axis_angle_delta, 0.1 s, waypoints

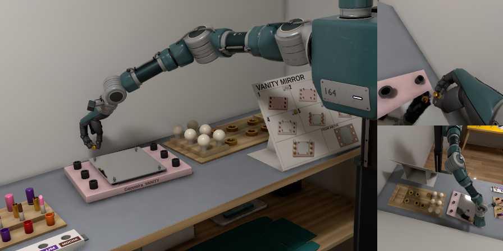R 408 -773 95, 0 0 -100, 46 -89 0, 14, tips 15 29 125, 23 59 125, 6 59 126, -10 42 56, -22 41 51. Base. Camera 1014 718 677, -53 -79 -32, -82 57 -7

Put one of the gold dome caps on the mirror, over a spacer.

position: 0.7 -0.1 -1.8; rotation: -0.83 -0.20 0.52 0.4; gripper: 0.1; thumb: -0.1 1.2 -0.3; index: -0.1 -0.4 -0.1; middle: 0.0 -0.8 -0.3; ring: 0.0 0.0 0.0; little: 0.1 -0.1 0.1
base: 0.0 0.0 0.0
